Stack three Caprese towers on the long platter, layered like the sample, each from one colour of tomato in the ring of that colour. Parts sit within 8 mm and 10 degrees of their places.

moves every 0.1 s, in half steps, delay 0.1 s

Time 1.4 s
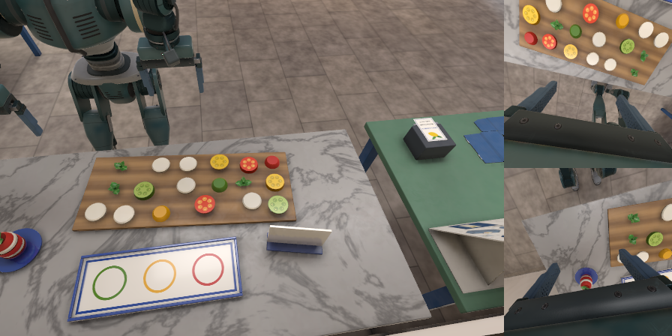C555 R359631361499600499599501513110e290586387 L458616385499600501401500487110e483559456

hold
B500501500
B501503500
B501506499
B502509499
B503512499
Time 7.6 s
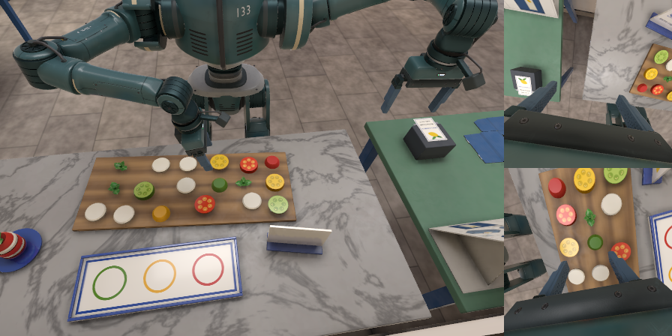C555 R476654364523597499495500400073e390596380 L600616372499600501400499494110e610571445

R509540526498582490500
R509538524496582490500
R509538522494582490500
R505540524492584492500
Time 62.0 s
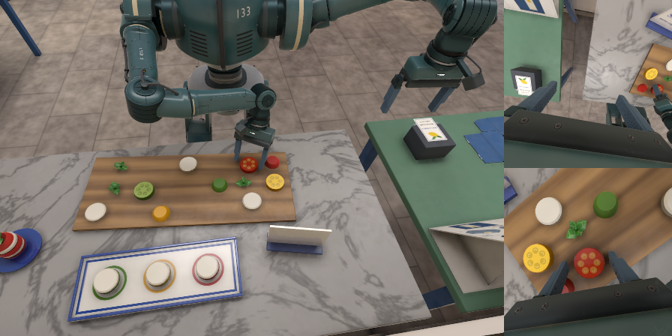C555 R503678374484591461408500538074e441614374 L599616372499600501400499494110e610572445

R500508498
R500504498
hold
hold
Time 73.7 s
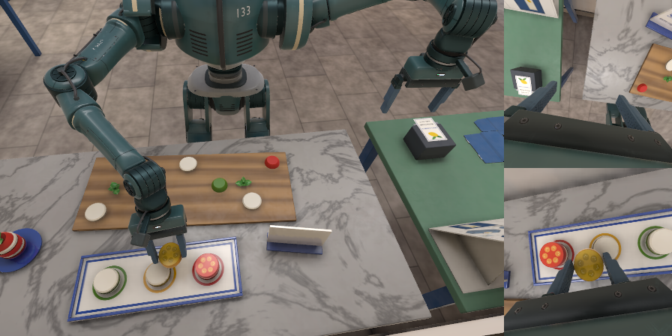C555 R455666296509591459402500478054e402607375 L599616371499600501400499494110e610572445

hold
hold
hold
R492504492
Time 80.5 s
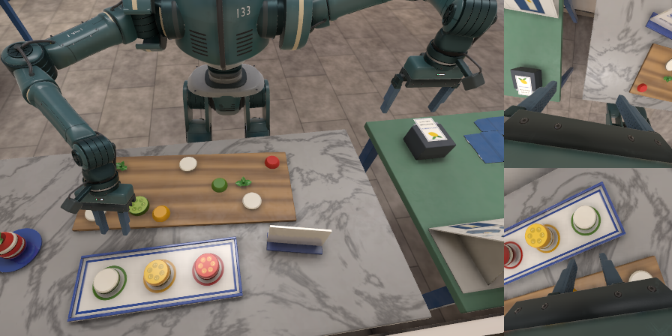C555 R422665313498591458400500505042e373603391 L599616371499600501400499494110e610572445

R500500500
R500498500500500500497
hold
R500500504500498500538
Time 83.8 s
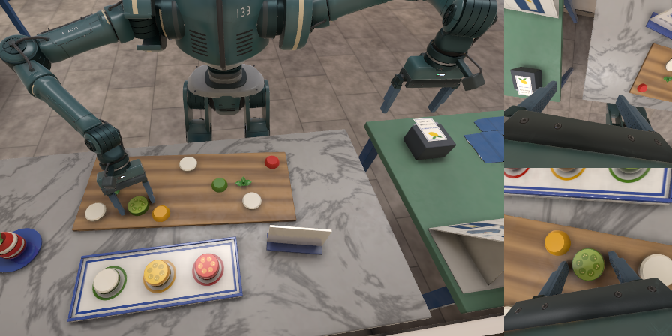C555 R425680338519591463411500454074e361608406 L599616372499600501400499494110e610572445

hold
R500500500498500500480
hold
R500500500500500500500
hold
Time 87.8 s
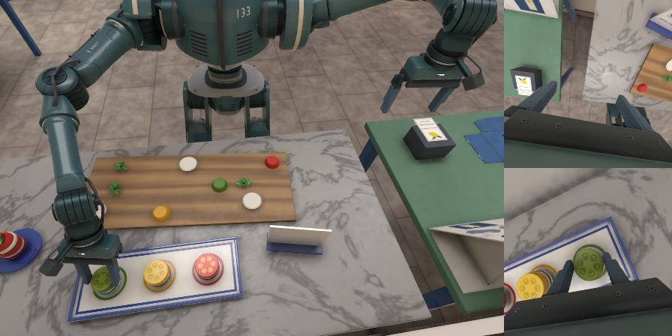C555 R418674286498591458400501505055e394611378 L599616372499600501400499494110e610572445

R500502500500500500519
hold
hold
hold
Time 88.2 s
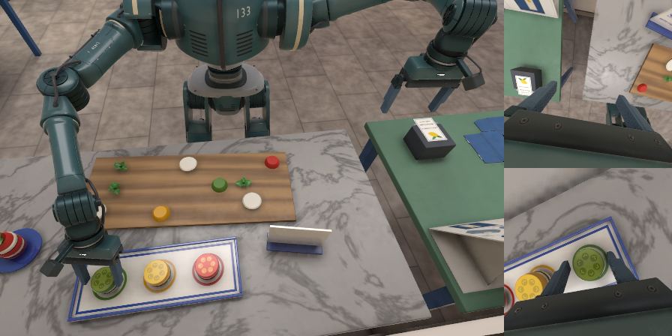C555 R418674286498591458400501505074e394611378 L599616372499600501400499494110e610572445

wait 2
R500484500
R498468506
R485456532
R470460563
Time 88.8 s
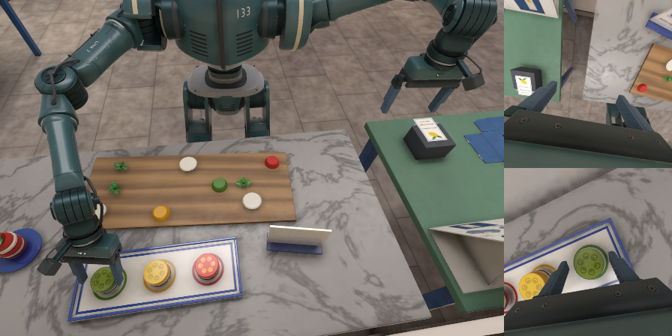C555 R418670287498591458400501505074e390608380 L600616371499600501400499494110e610572445

R455476589
R451496602500500500496e402480573 Le500498500
R449514606
R451522606
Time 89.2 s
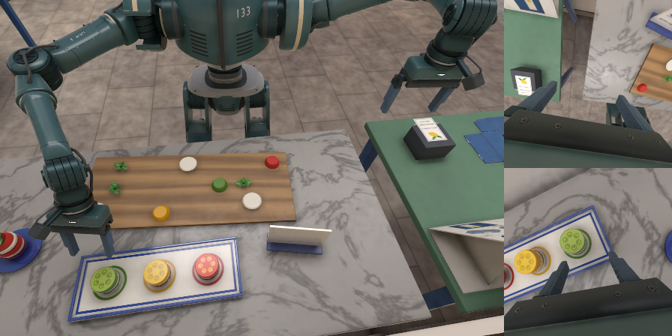C555 R409666305498590457400500505070e370604394 L599616371499600501400499494110e610571445

R453532605
R455536597502498500500
R461538581
R470534561
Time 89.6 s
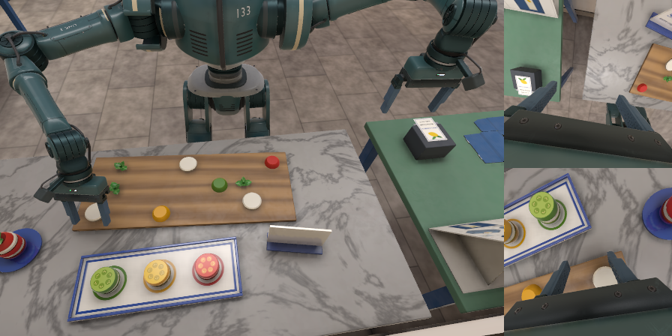C555 R400672326498590457400500504070e358605410 L599616372499600501400499494110e610572445

R485530538
R493524518
R498514504
hold
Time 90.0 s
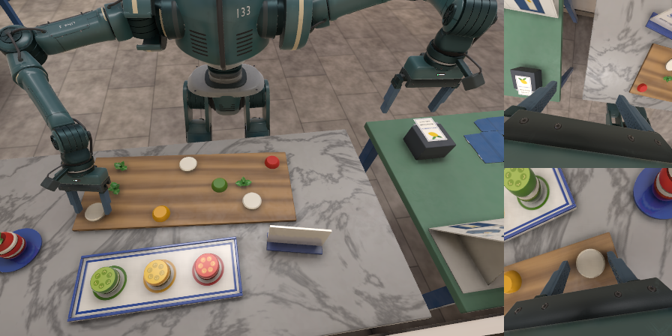C555 R397678333498591458400500504070e356607414 L599616371499600501400499494110e610572445

R500500500
hold
R500500500
R498504498500500502500
R498506496
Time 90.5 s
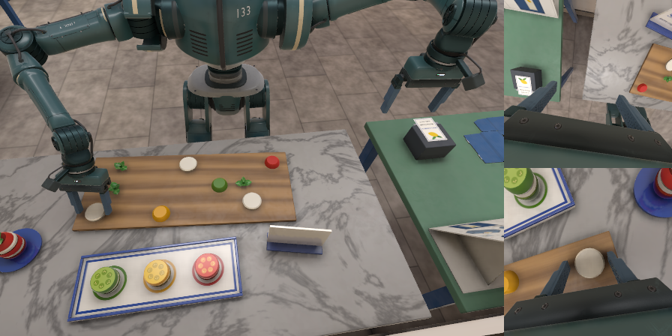C555 R397678332498591458400500504070e356607414 L599616372499600501400499494110e610572445

R498508498
R500506500
hold
R500502500
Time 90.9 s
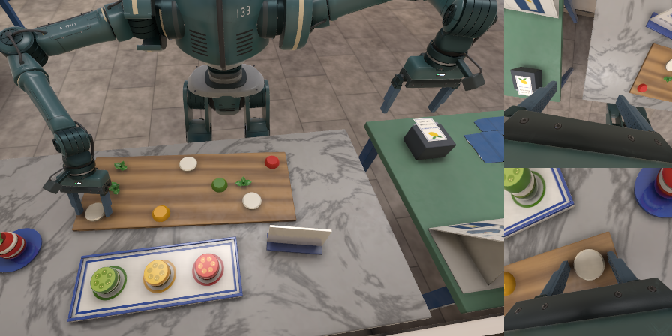C555 R397679332498591458400499504070e356607414 L599616372499600501400499494110e610572445

R500500500500502500484
hold
R500500500500500500500
hold
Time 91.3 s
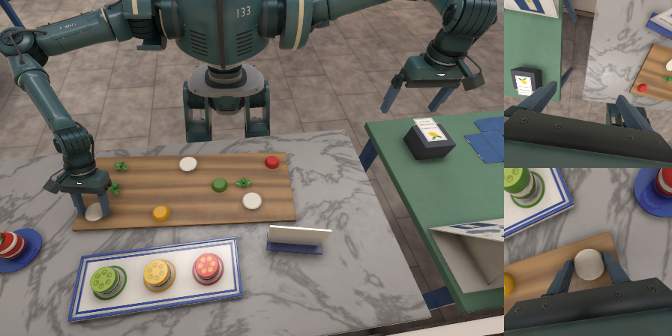C555 R397679332498591458400499505055e356607413 L599616372499600501400499494110e610572445

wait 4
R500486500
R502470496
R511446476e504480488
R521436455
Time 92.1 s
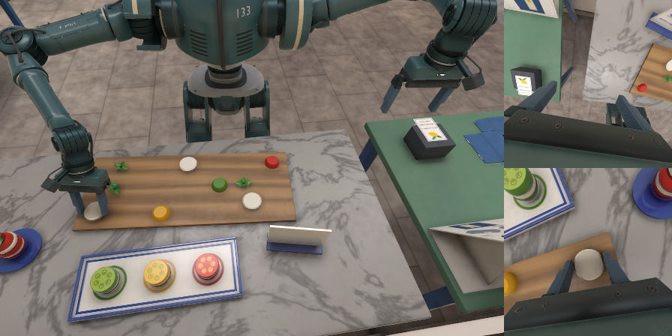C555 R397675331498591458400499505055e356605413 L599616372499600501400499494110e610572445

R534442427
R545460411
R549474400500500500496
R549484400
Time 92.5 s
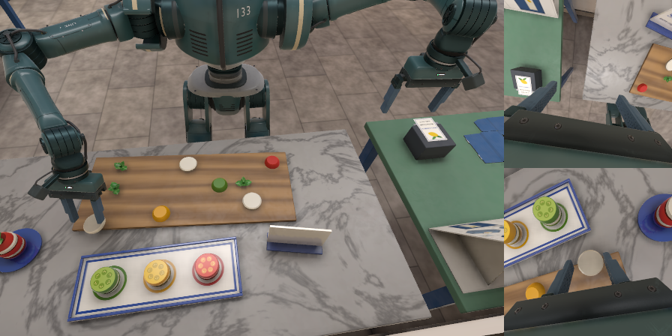C555 R405664313498591458400499505052e366603398 L599616371499600501400499494110e610571445

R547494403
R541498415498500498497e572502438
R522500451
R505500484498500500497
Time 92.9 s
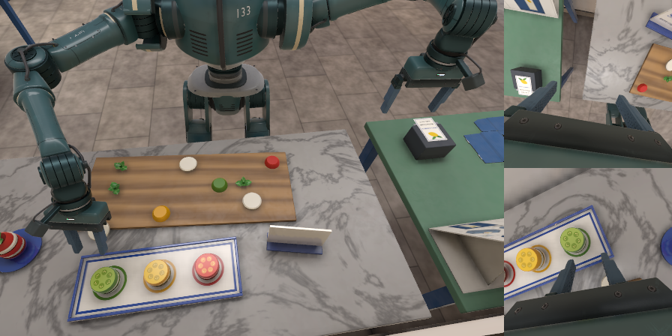C555 R414663297498591458400500505048e380604386 L600616371499600501400499494110e610571445

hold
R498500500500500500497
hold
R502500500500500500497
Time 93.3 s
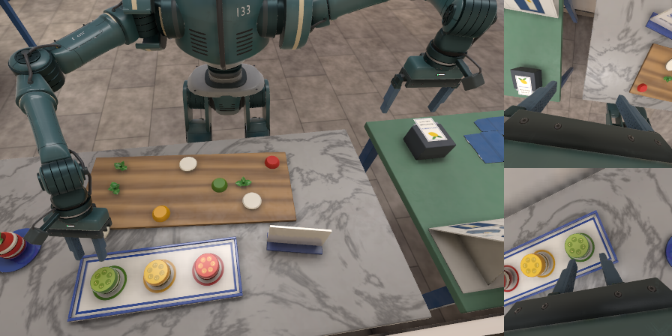C555 R413663297498591458400500505042e380604386 L599616372499600501400499494110e610571445

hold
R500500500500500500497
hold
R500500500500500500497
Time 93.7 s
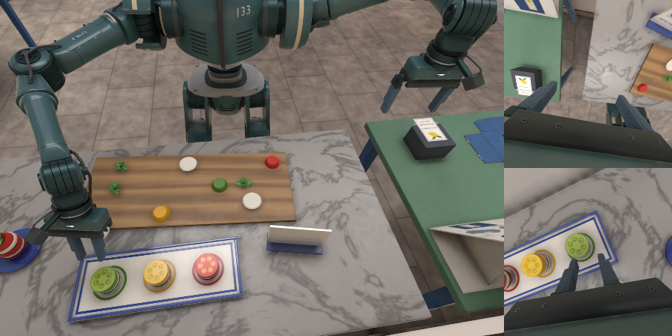C555 R413663297498591458400500505036e380604386 L599616372499600501400499494110e610571445

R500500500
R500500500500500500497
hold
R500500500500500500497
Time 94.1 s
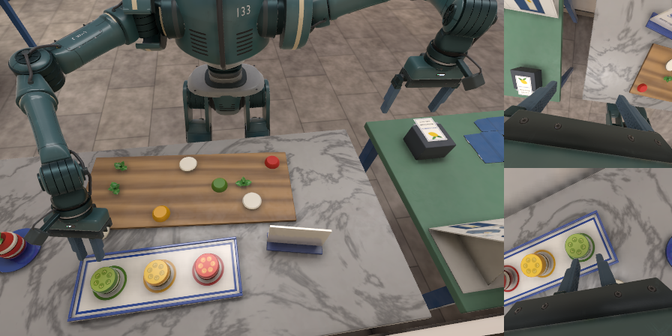C555 R413663297498591458400500505030e380604386 L599616372499600501400499494110e610571445

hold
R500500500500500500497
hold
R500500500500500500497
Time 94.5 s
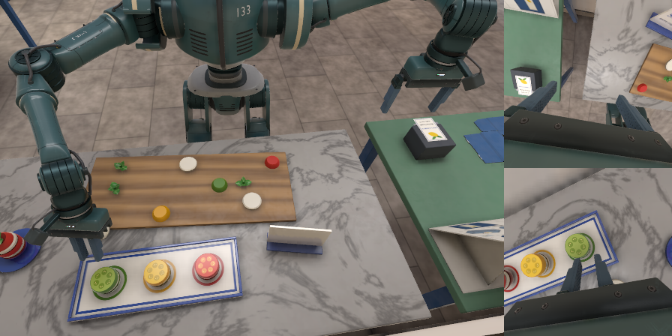C555 R413663297498591458400500505024e380604386 L599616372499600501400499494110e610571445

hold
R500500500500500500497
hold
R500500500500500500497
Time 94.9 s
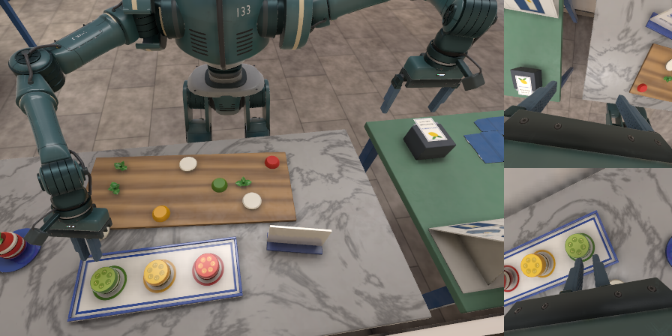C555 R413663297498591458400500505018e380604386 L599616372499600501400499494110e610571445

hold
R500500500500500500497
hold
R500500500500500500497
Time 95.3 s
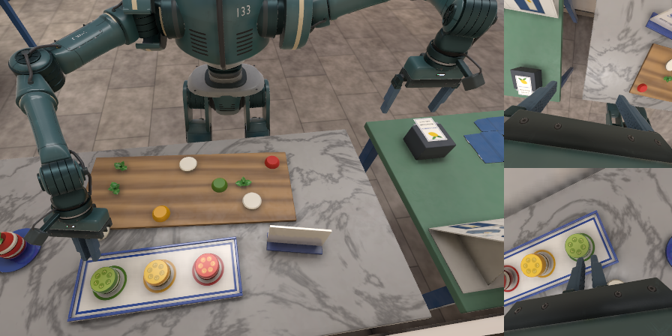C555 R413663297498591458400500505012e380604386 L599616372499600501400499494110e610571445

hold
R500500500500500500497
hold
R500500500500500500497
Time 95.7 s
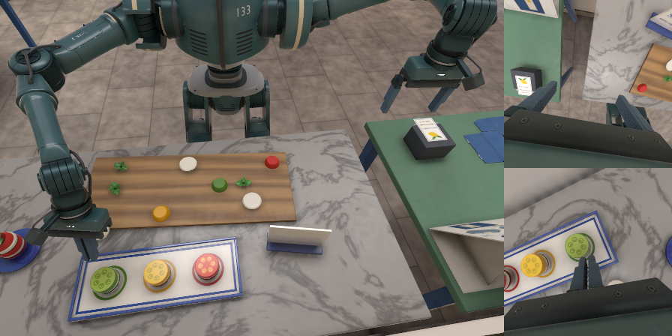C555 R413663297498591458400500505001e380604386 L599616372499600501400499494110e610571445

R498502502502500500540
R496504508504500500540
R491508520510498500540
R483512535520496499540
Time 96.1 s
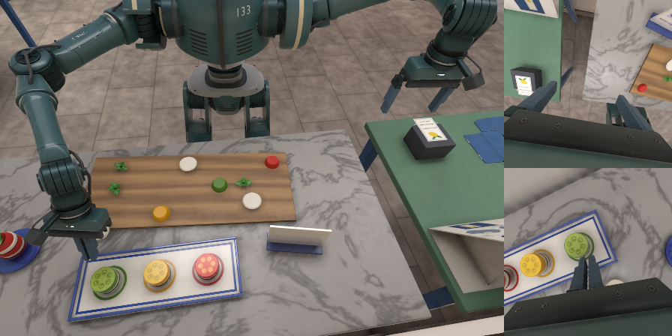C555 R412664299498592461400500504018e379604386 L599616372499600501400499494110e610571445

R477518545526494499540
R472522553532494499540
R472526557534494499534
R472528555532494501500
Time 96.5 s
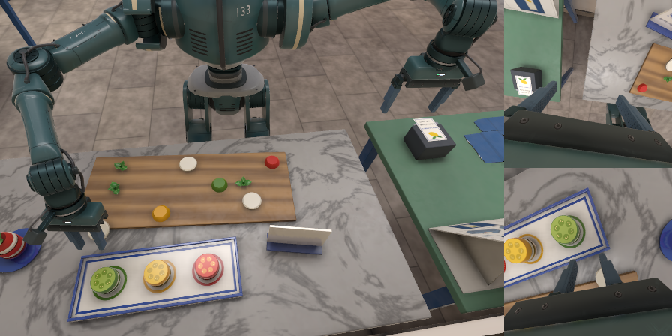C555 R408668308500598479400500501050e377604388 L599616372499600501400499494110e610571445

R476530549528494501500
R481530539522496501500
R485528530516498501500
R489522518512498500500
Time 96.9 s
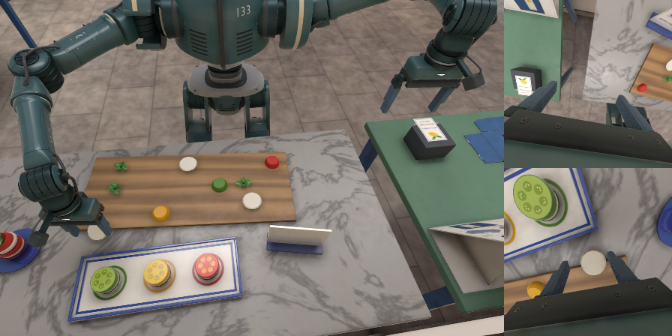C555 R403674317500600497400500497070e377607388 L599616372499600501400499494110e610571445

R496514510
R500506504
hold
hold
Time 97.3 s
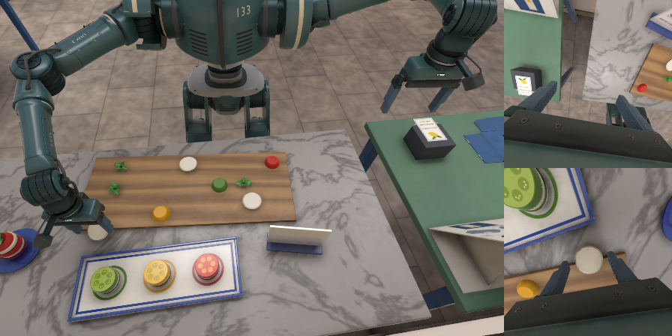C555 R402676319500600501400500496070e377607388 L599616372499600501400499494110e610571445

R500508498
R500514498502500502500
R502518498
R500518498
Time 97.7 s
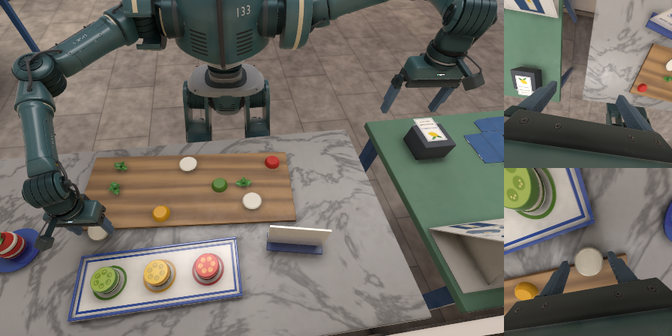C555 R402678319499600501400499496070e378608387 L599616372499600501400499494110e610571445

R500514500
R500508500
R500504500
hold
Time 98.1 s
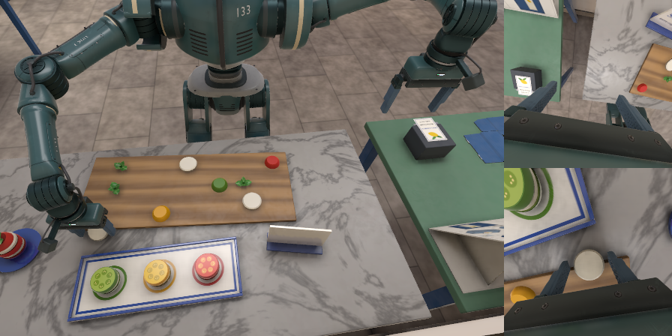C555 R402681319499600501400499496070e379609387 L599616372499600501400499494110e610571445

hold
R500500500500500500483
hold
hold
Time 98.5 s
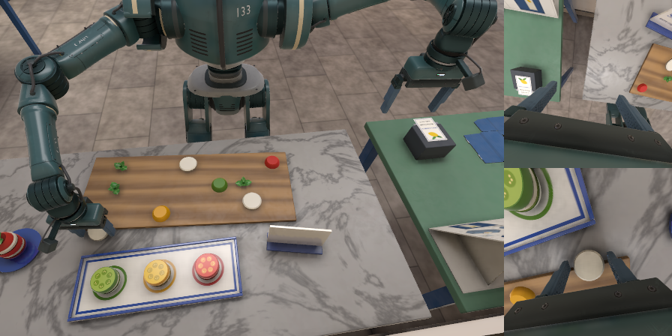C555 R402681319499600501400499496060e379609387 L599616372499600501400499494110e610571445

hold
hold
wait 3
R500488500
R502476498498500500500
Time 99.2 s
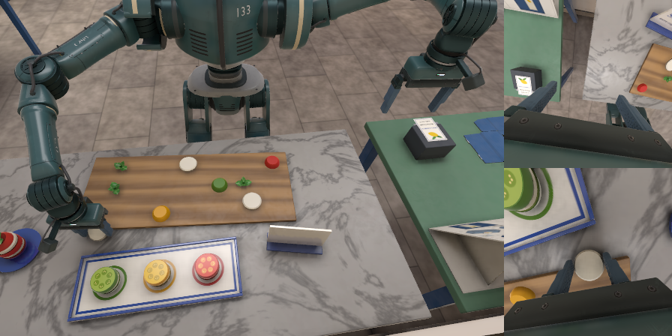C555 R402680319499600502400499496055e379609387 L599616371499600501400499494110e610571445

R509458482490502500500
R515446466484504499500
R524448449476504499500
R530460437470506499500
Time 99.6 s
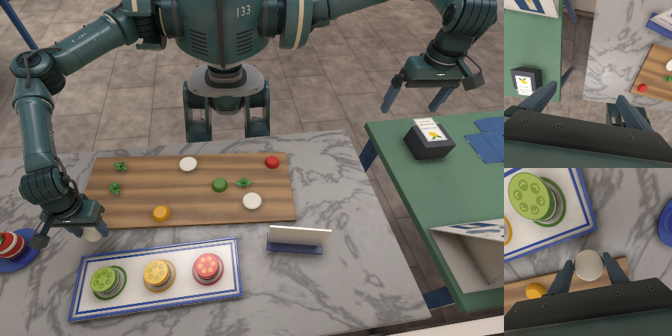C555 R405670312500600491400499498054e379605387 L599616372499600501400499494110e610571445

R534472431466506499500
R534476431466506499500
R530480437468506501500
R526482443472506501500
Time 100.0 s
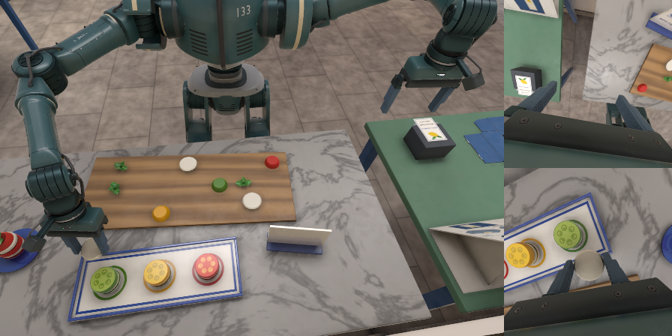C555 R413665297499594465400500503054e382605384 L599616372499600501400499494110e610571445

R519488459478504499500
R513492474486502500500
R504498488
hold
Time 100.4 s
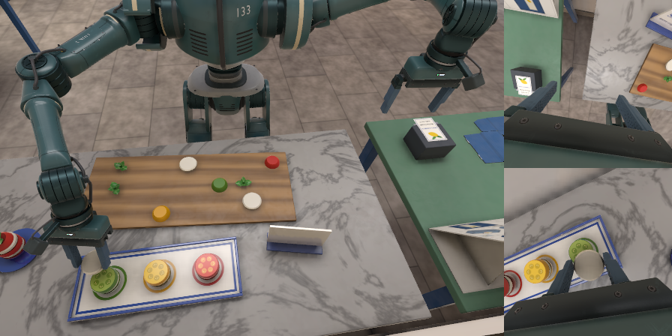C555 R415663292498591458400500505055e384605383 L599616372499600501400499494110e610571445

R500500500
hold
R500500498
R504502490
R513508480
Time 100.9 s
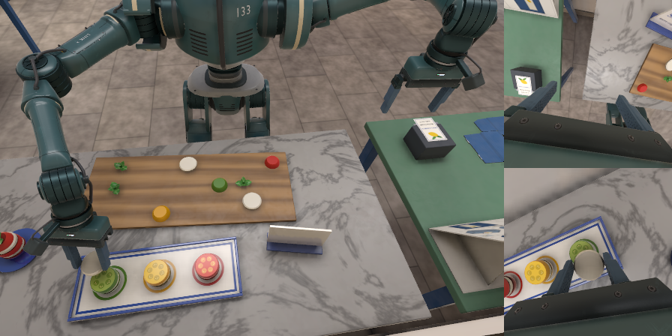C555 R415663292498591458400500505055e385605382 L599616372499600501400499494110e610571445

R517516475
R517522473
R513524480498500502500
R506524490
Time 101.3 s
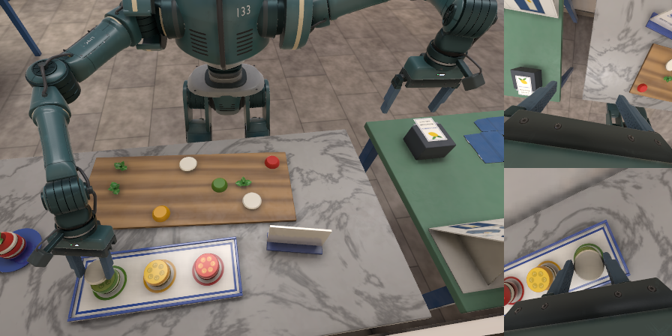C555 R418667286498591458400500505055e392608379 L599616372499600501400499494110e610571445

R500518496
R498512498
R500506500
R502502500500500500515
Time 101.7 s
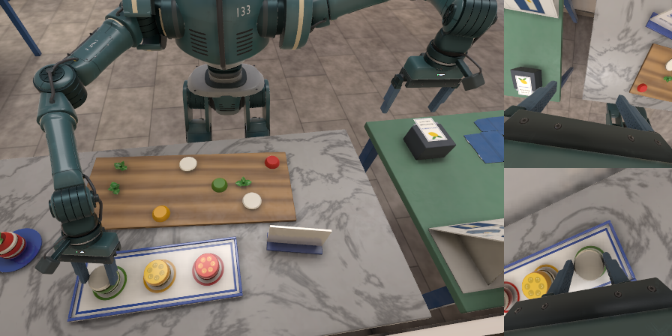C555 R418670286498590457400500505055e393609378 L599616372499600501400499494110e610571445

hold
hold
hold
hold
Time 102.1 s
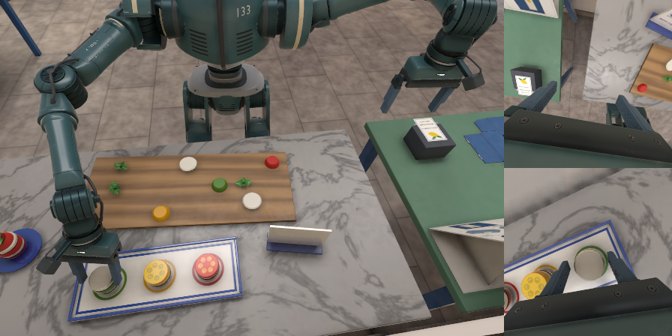C555 R419670286498590457400500505070e393609378 L599616372499600501400499494110e610571445

hold
R500486500
R502470506
R513458532500502500500e468466513
R524458561502504500500
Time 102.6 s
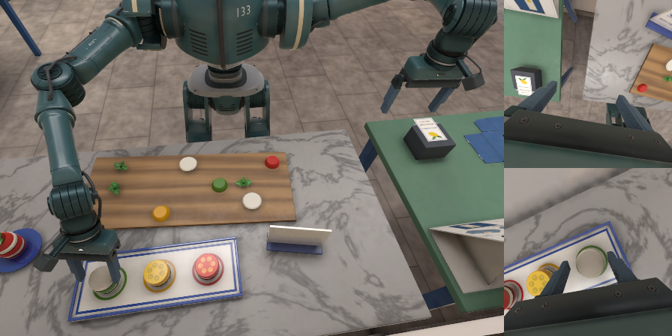C555 R420665288497590457400500505070e390606380 L599616371499600501400499494110e610571445

R535470585502506498500
R541484599502506498500
R543496607502506500500
R545500607502506500500
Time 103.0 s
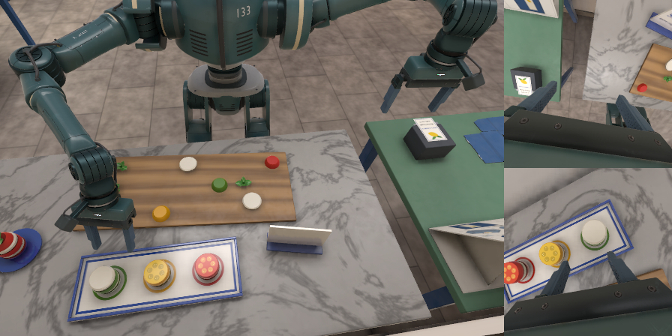C555 R429661310496590457400500510070e380601386 L599616372499600501400499494110e610571445

R545506607502506500500
R543510605502506500500
R543514605502506500500
R543518607502506500500e496500504
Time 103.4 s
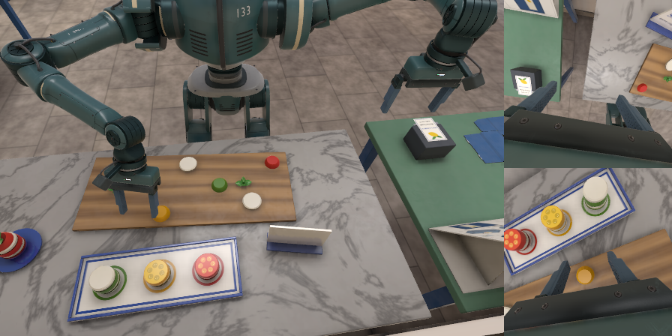C555 R436662329494590458401500513070e375601389 L599616372499600501400499494110e610571445

R545520607502506500500
R545522605502506500500
R545526603502506500500
R541530601502506500500
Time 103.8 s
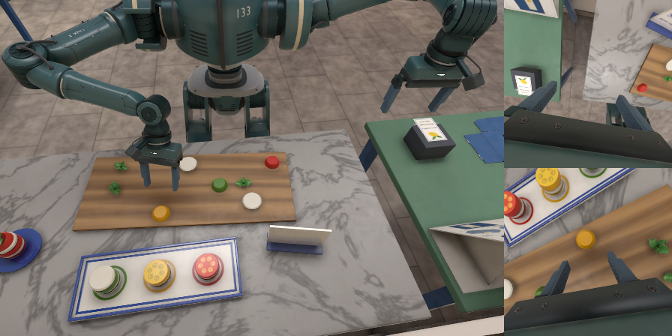C555 R445667351493591458402500518070e377603388 L599616372499600501400499494110e610572445

R541532597502506500500e535524475
R537534593e545524473
R532534577500504500500
R524532559
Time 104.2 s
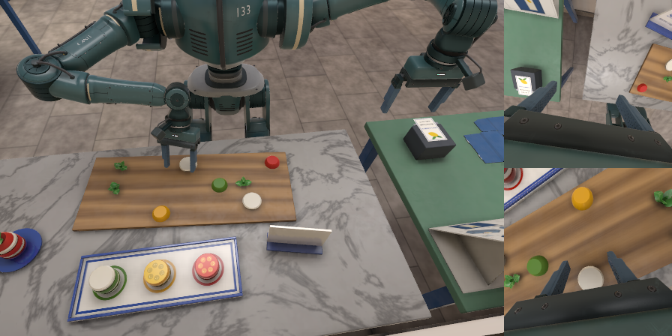C555 R453673370491591459402500521070e385608383 L600616372499600501400499494110e610571445

R515526534
R505520516
R502512504
hold
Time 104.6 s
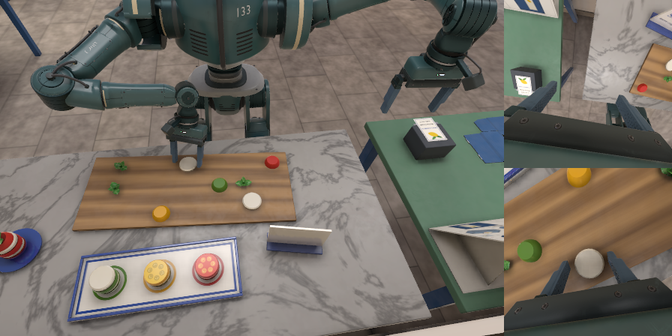C555 R455678375491591459402500522070e388612381 L599616372499600501400499494110e610571445

hold
hold
R498504498500502500500
R496508498
R498508498
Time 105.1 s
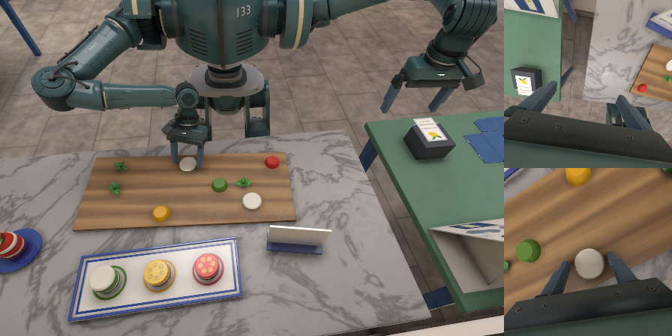C555 R455679374491591459403500523070e388613382 L599616372499600501400499494110e610571445

R500506498
R500504500
hold
hold
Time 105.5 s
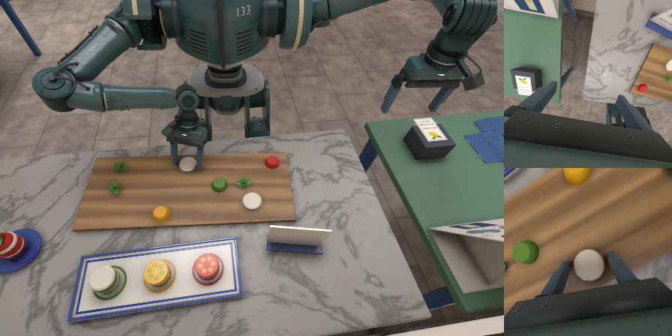C555 R455679374491591459403500523070e388613382 L599616372499600501400499494110e610571445

R500500500502500502484
hold
R500500500500500500500
hold
hold
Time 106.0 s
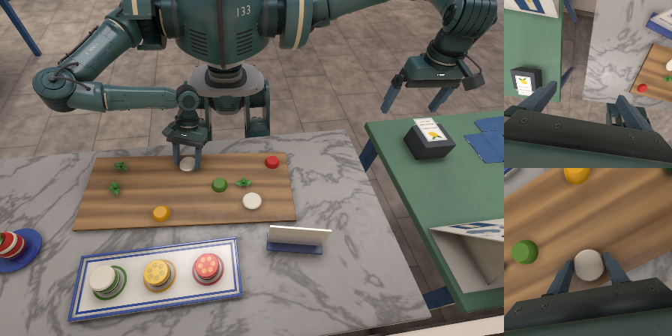C555 R455679374490591459403500523055e388613382 L600616372499600501400499494110e610571445

R500500500
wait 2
R500486500
R500470496
R499448476500496500500
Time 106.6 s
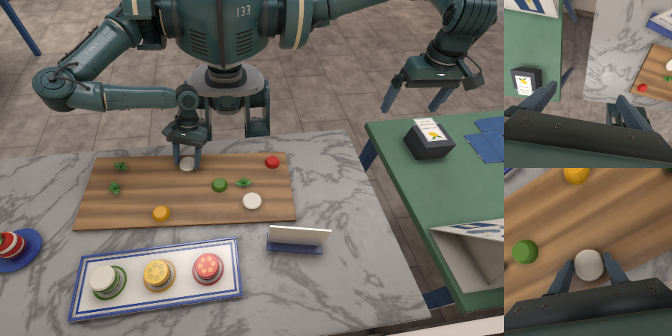C555 R455678374491591459403500522055e388612381 L599616371499600501400499494110e610571445

R498438450500494500500
R494442422500490500500e480448509
R493456404500488500500
R491468394498486500500
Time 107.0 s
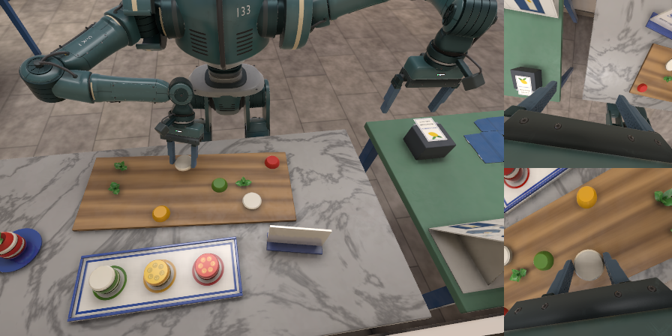C555 R454666362492591459401499517055e384603383 L599616372499600501400499494110e610571445

R491476392498486498500
R492480390498484498500
R492484388498484500500
R494490388498486500500e516492491 Le500502500
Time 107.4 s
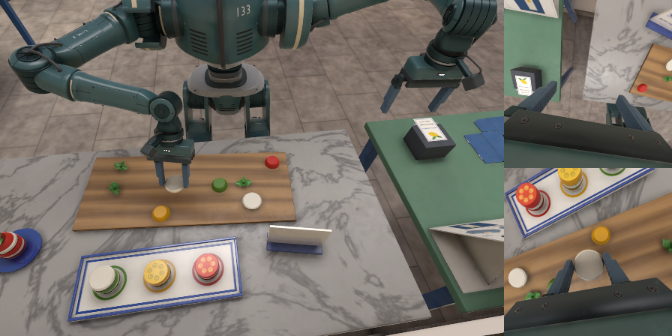C555 R452661337498591458400500505055e383601384 L599616372499600501400499494110e610571445

R494498388500486500500e524498485
R492502388498484500500e526504485
R491508392498484500500e533512481
R493512396498486500500e541512479
